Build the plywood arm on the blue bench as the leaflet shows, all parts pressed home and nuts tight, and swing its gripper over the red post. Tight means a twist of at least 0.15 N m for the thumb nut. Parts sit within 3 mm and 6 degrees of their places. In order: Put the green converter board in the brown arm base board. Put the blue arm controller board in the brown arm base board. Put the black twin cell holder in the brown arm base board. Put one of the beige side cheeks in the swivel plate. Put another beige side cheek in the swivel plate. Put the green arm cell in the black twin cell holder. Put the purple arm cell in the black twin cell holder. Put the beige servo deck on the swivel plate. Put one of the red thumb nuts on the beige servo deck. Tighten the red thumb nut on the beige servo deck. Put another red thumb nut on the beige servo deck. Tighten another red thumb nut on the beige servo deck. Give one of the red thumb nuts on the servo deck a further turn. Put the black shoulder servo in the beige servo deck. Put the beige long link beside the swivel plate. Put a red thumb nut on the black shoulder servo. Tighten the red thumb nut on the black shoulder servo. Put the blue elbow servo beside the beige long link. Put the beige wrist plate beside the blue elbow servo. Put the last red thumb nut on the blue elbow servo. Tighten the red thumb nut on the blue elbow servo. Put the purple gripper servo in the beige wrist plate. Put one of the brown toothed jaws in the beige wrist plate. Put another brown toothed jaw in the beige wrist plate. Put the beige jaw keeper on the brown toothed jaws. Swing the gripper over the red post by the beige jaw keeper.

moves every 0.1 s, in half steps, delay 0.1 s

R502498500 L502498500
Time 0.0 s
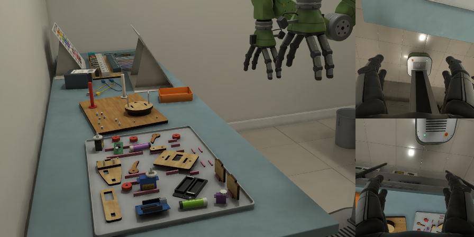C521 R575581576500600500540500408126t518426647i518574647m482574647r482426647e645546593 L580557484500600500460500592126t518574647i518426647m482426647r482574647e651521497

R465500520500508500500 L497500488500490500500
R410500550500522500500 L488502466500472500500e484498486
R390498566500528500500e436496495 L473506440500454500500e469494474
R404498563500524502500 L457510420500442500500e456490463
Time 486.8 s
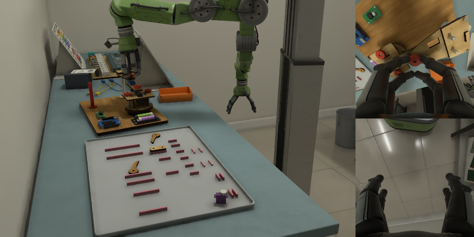C521 R587678740500600500400500495126t518426647i518574647m482574647r482426647e580570678 L455585602510599499517500599017t520517646i518483646m482493643r482507643e525524587

L507502490500550500500t498490496i504514494m500505498r500495498e502502501
L504500495500520500500i504515494
Li504515494
Li504515494
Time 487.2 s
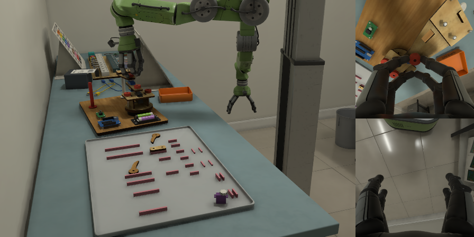C521 R588678740500600500400500495126t518426647i518574647m482574647r482426647e580570678 L455585601509600496544500590018t519517646i518483646m482493643r482506643e525524587

Li504515494
Li504515494
Li504516494r500496498
Li504516494
Lt499492497i503512496r500497498
Lt500497499i501504499m500501500r500499500
Lt500501500i500499500m500499500r500501500
Lt500501500i500499500m500498500r500501500
Lt500502500i500498500m500498500r500502500
L501494498t500503500i500498500m500497500r500503500
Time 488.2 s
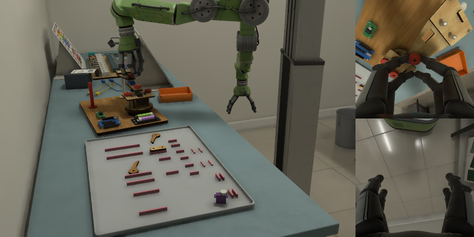C521 R588678740500600500400500495126t518426647i518574647m482574647r482426647e580570678 L455585601509599496543500590021t519518647i518481646m482492643r482507643e525524587

L501484498t500506500i500494500m500492501r500509501
L501466498t500507500i500492500m500487502r500514502
L501456498t500505500i500495500m500487503r500514503
L501466498t500502500m500490502
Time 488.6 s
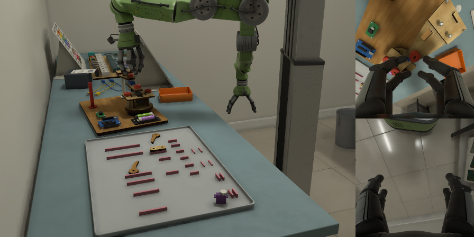C521 R588678740500600500400500495126t518426647i518574647m482574647r482426647e580570678 L455581601509600496544500590034t519525647i518475646m482483644r482517644e525523587

L503486499r500506501
Lm500496501r500503501
hold
hold
B502504500
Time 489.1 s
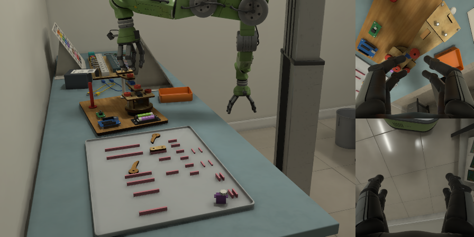C521 R588678740500600500400500495126t518426647i518574647m482574647r482426647e580570678 L455578601509599496543500590036t519526647i518474646m482475646r482525646e525520587

B509513500
L500500496502500501500 B516524501
B518528501
B514522501
